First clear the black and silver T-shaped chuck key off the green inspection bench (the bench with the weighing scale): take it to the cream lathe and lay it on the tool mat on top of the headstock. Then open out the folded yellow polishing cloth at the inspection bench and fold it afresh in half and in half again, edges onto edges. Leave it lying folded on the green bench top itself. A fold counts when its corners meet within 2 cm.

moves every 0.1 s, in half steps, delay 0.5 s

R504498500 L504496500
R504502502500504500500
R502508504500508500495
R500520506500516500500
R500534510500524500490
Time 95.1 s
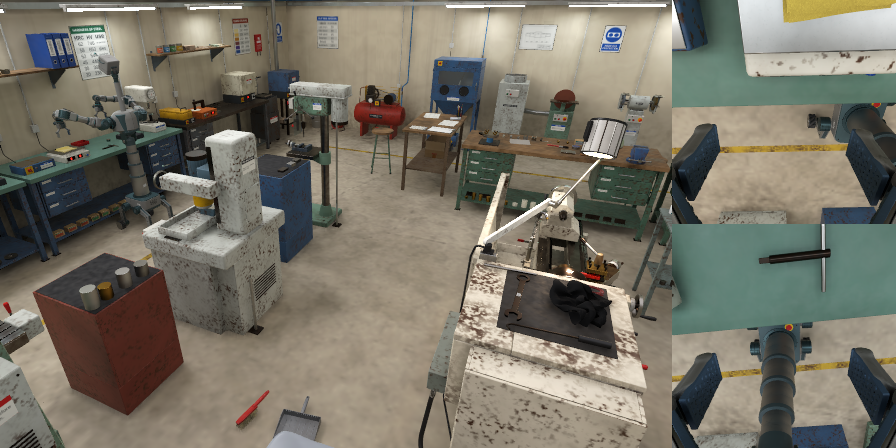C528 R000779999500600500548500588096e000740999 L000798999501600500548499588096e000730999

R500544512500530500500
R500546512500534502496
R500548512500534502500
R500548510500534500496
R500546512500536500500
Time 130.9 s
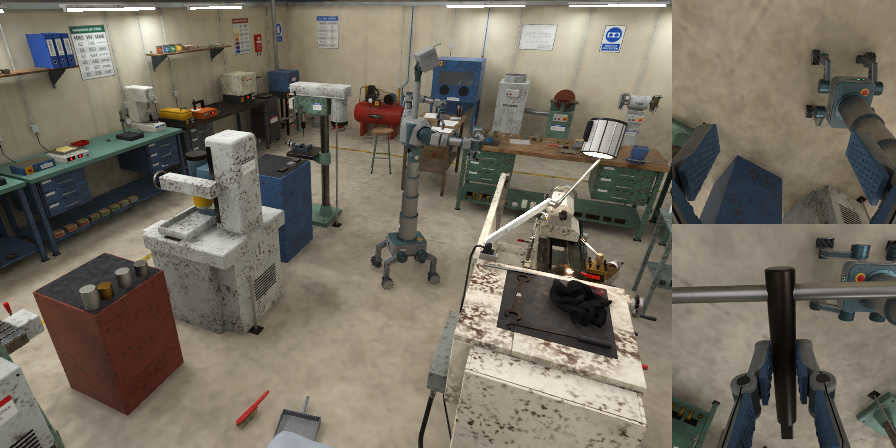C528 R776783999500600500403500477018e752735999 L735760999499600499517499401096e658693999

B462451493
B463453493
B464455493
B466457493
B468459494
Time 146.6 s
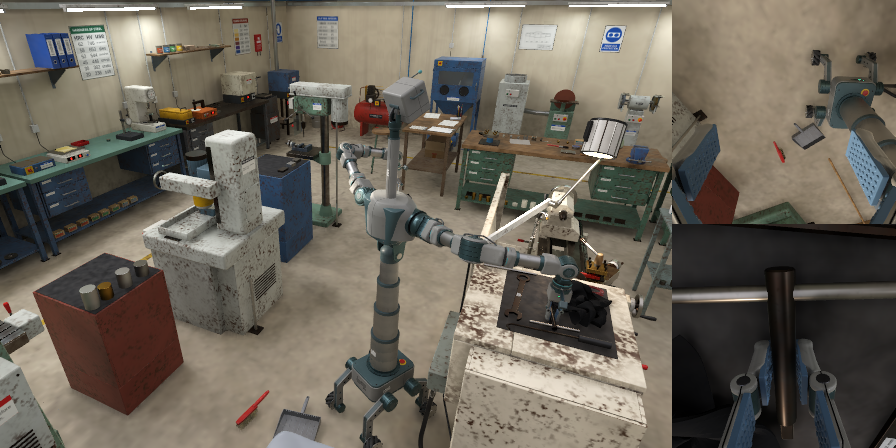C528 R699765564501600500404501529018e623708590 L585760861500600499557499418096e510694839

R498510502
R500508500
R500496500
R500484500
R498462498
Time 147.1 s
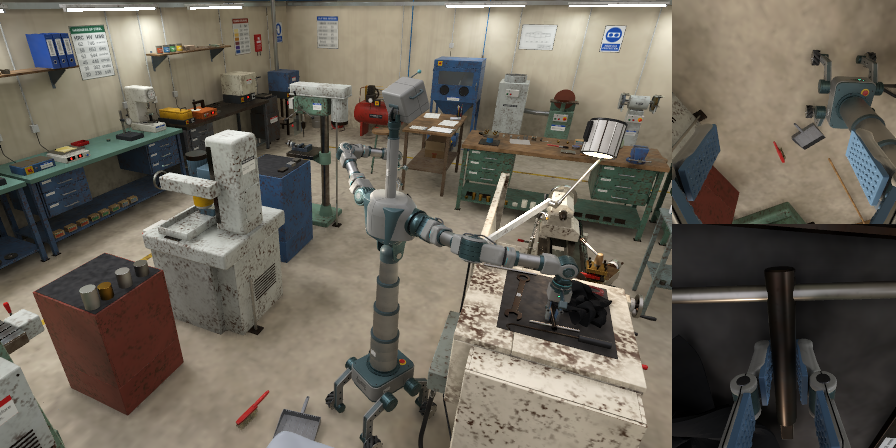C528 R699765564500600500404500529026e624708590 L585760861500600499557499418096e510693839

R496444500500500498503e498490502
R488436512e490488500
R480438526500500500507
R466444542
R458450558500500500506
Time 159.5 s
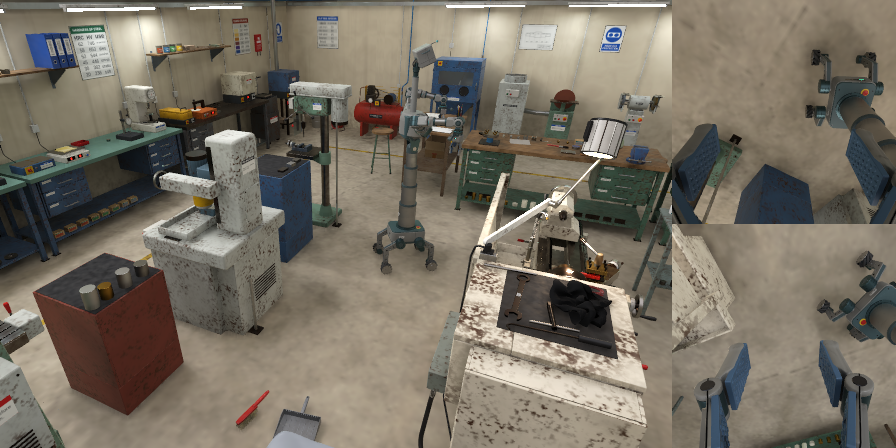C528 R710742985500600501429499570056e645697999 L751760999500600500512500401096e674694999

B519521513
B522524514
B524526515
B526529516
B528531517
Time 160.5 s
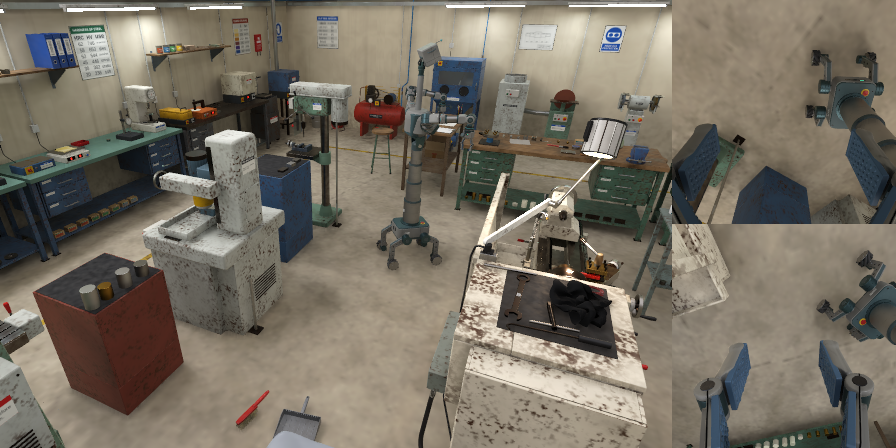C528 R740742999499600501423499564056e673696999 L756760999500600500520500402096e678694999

B539544525
B540546526
B541548526
B543549527
B544550529
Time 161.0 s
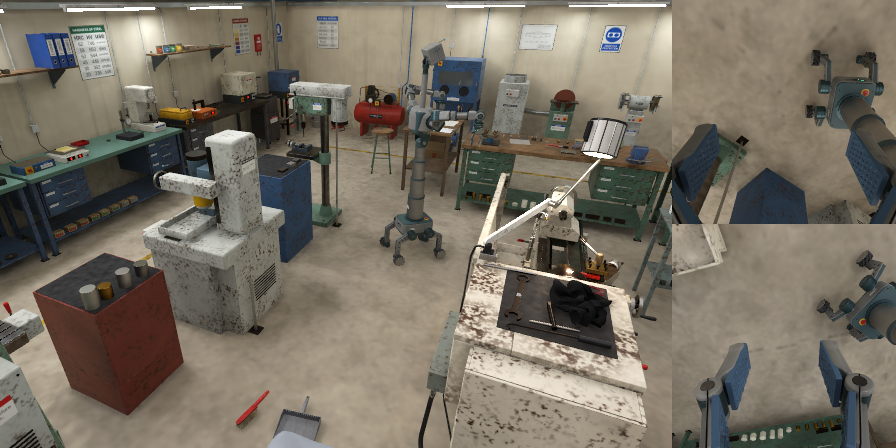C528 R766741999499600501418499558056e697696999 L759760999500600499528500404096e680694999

B545552529
B546554530
B547554530
B547555531
B548556531
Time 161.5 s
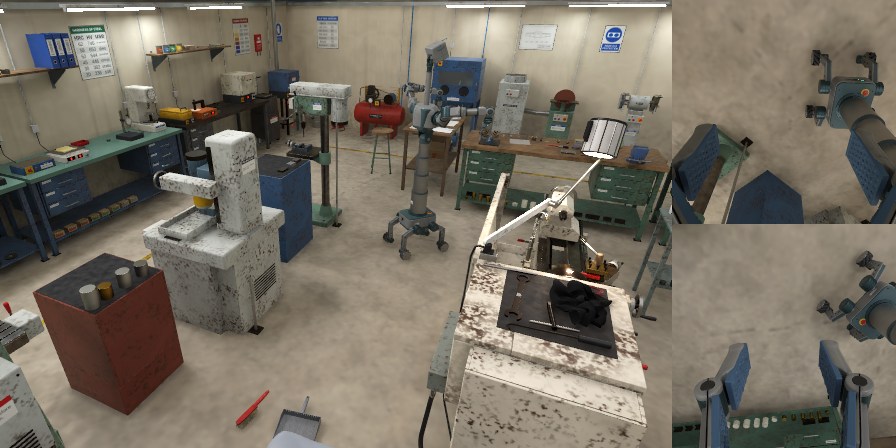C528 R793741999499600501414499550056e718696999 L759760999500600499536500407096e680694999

B549557532
B550557532
B550558532
B550558533
B550559533
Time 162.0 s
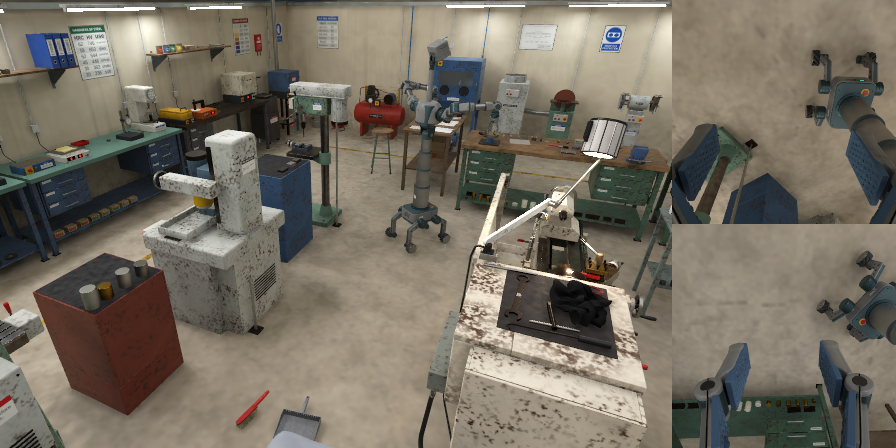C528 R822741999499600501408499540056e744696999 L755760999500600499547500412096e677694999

B550559533
B551559532
B550558532
B550558532
B549557533
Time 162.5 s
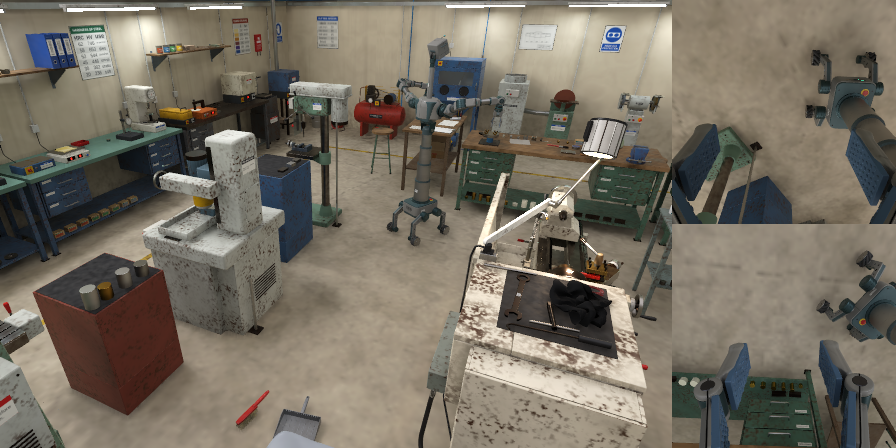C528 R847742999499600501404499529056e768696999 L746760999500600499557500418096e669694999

B549557532
B549556531
B548556531
B547554531
B546553530
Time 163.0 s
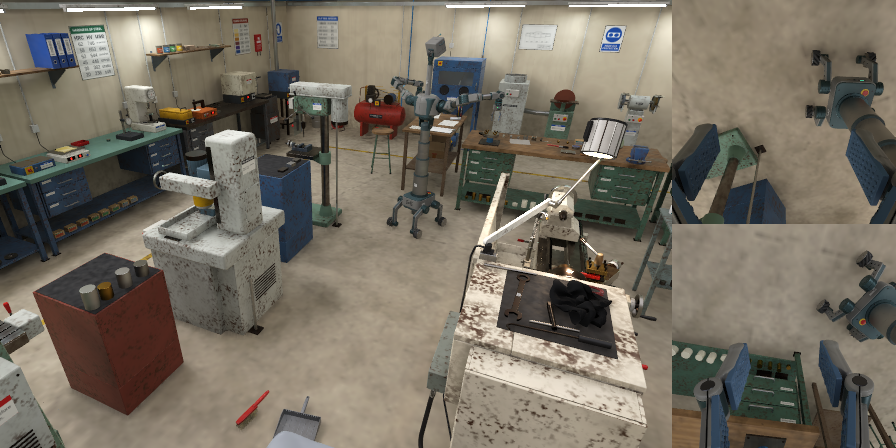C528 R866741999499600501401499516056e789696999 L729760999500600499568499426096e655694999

B545552529
B544552529
B543550528
B542548527
B540546526
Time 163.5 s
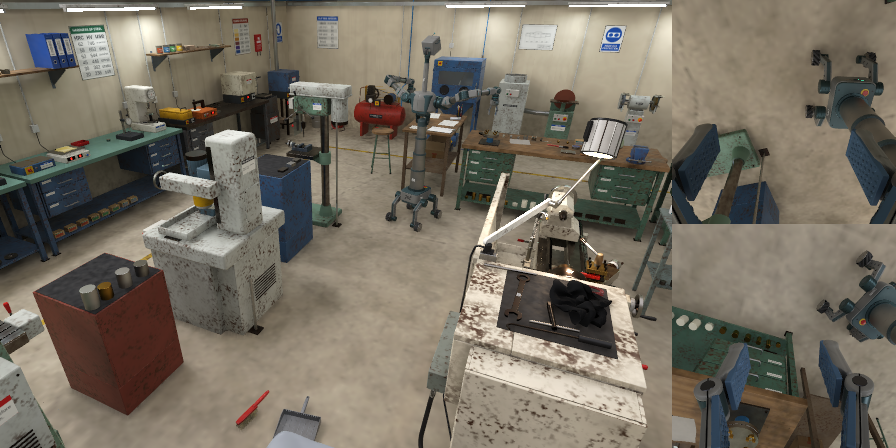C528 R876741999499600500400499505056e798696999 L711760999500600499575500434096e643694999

B539544525
B537542524
B536541523
B534539521
B532537520
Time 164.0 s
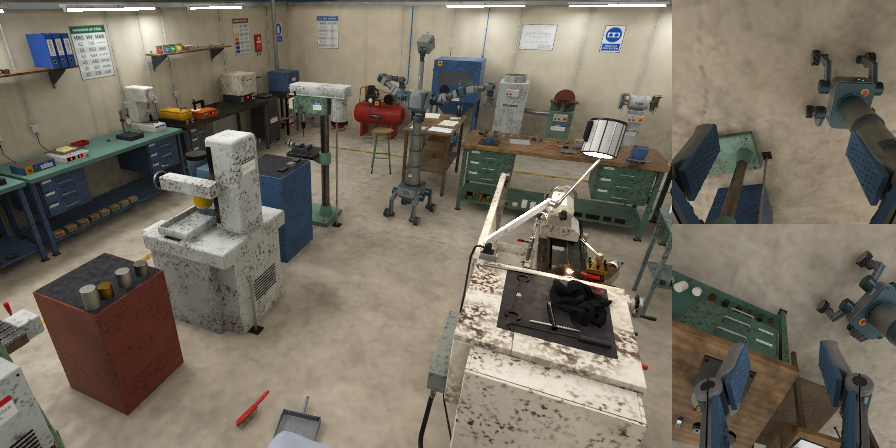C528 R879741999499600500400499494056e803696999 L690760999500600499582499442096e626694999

B530534520
B529532519
B527530517
B524528515
B522525514
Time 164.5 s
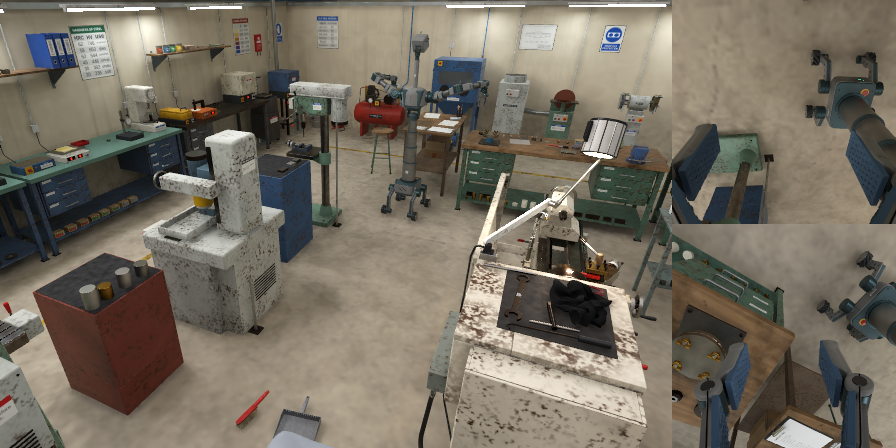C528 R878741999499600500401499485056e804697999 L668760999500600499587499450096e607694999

B520522513
B518519511
B515517510
B513515508
B511512507
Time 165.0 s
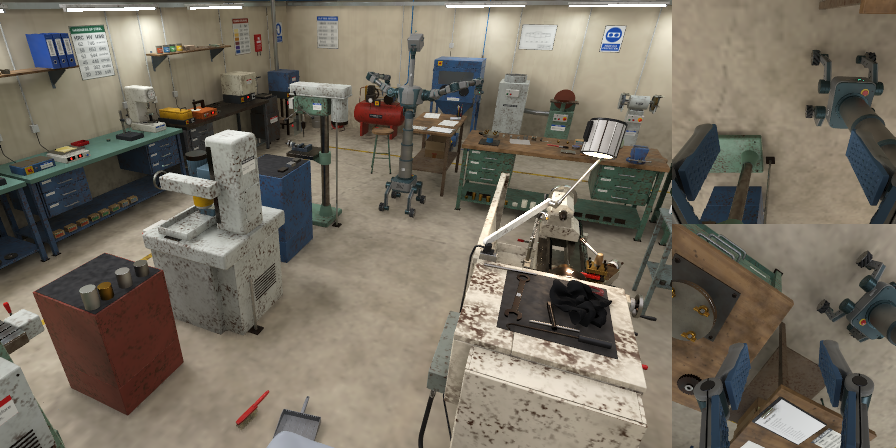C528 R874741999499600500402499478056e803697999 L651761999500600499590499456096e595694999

B509509505
B506507504
B504505502
hold
B500502500
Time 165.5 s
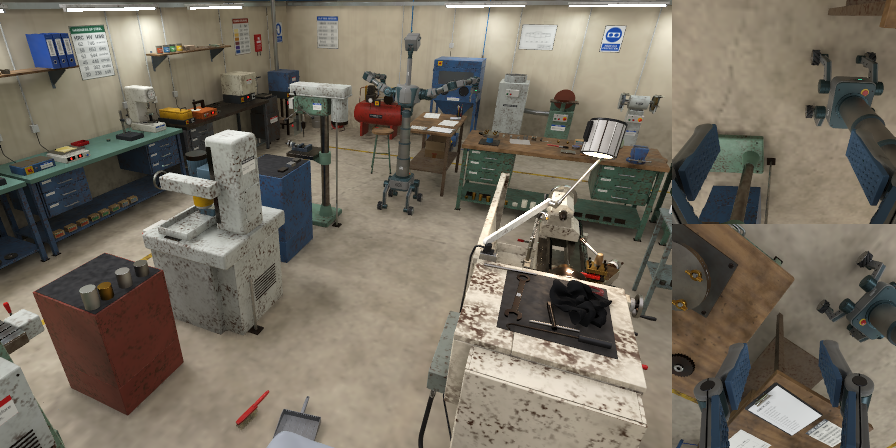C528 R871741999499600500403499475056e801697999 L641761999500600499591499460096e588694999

B499505500
B500509500
B500513500
B500517500
B500521500
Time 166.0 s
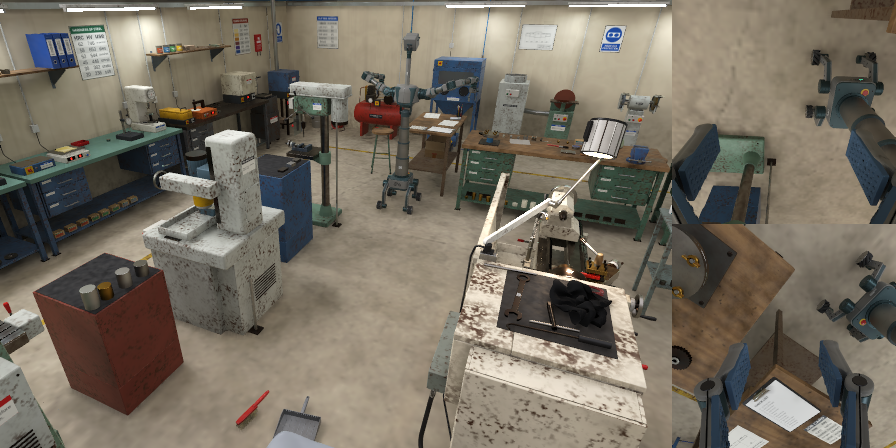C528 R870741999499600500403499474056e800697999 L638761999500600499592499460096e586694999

B501524500
B501527500
B501531500
B500534500
B500537500
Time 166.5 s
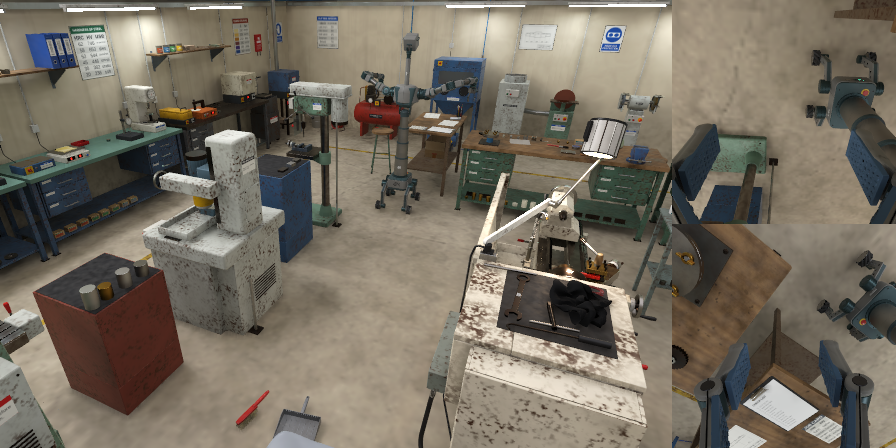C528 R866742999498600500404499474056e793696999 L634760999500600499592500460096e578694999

B500540500
B501543500
B501547500
B501550500
B501553500
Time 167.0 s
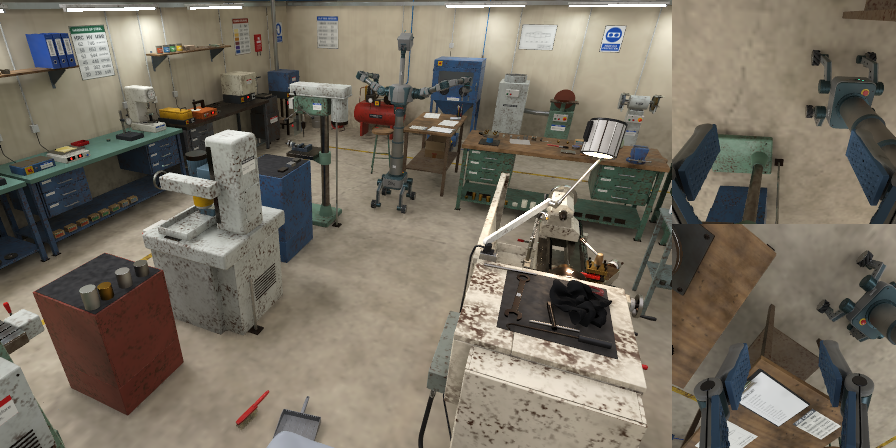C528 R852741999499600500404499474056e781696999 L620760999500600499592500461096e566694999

B501555500
B501557500
B500560500
B500562500
B501564500
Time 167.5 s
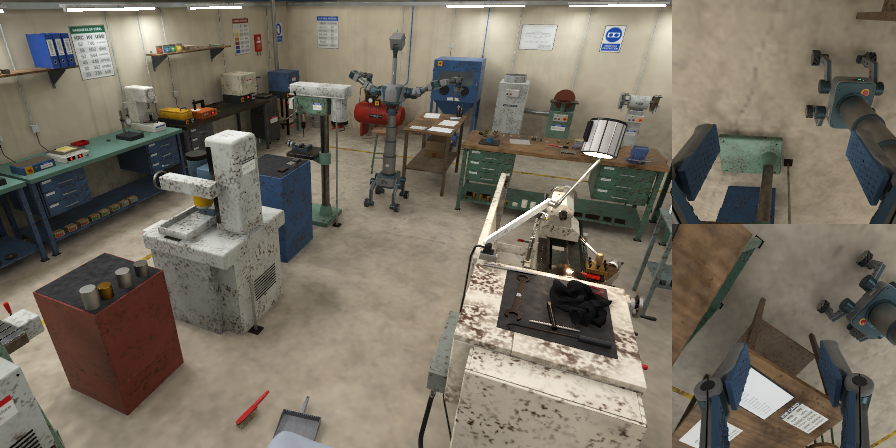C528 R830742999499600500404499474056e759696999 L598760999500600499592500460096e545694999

B501566500
B501569500
B501570500
B501571500
B501572500
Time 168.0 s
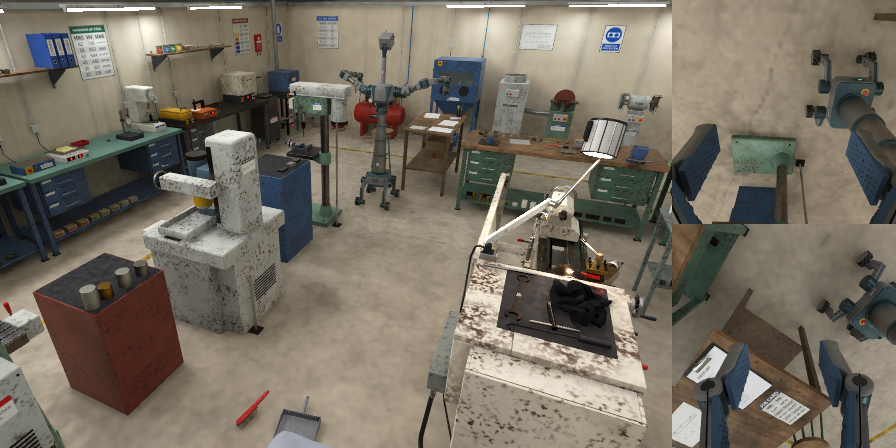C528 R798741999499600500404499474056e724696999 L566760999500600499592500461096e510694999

B501574500
B501575500
B501576500
B501576500
B501577500
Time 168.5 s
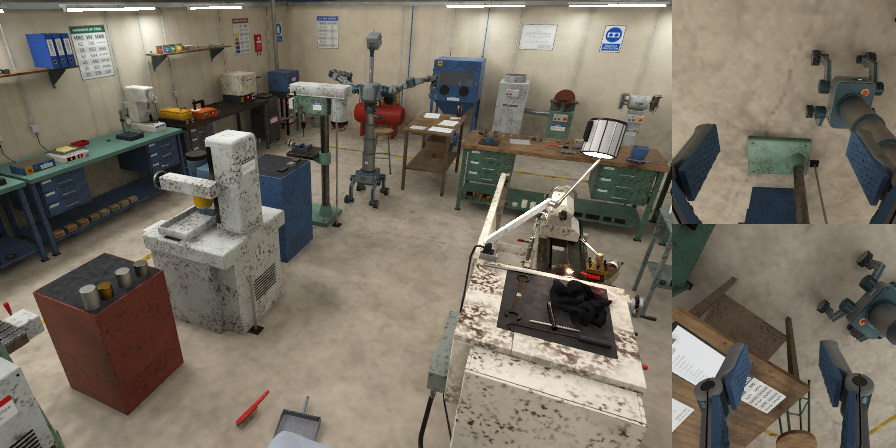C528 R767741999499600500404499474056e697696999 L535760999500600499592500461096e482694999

B501577501
B501577500
B501577500
B501577500
B501577500
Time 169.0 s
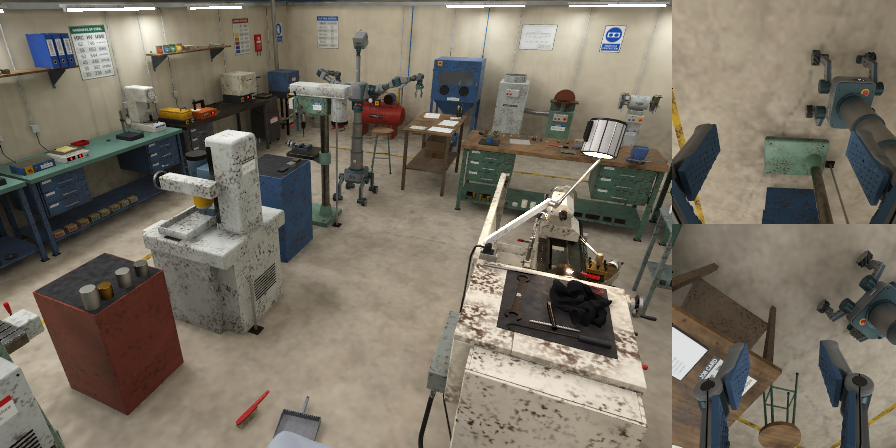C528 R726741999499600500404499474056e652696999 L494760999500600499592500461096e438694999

B501576500
B501575500
B502574500
B502573500
B501572500
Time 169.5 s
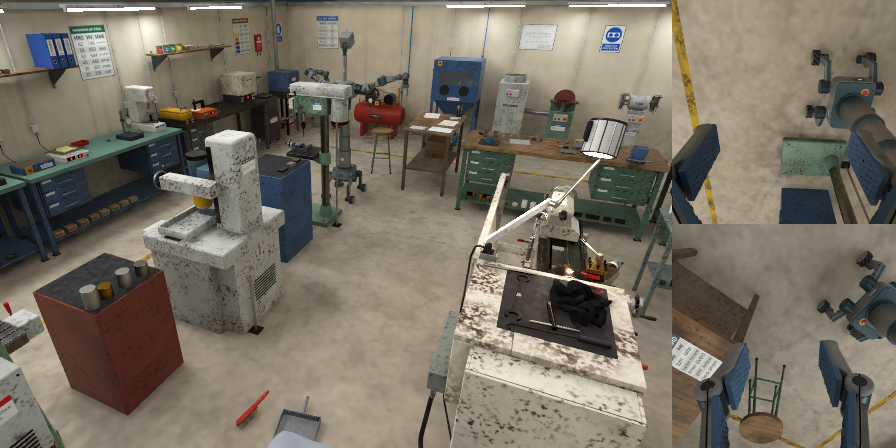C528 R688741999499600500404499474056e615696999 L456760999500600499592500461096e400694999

B500570500
B501569500
B501567500
B501565500
B501563500
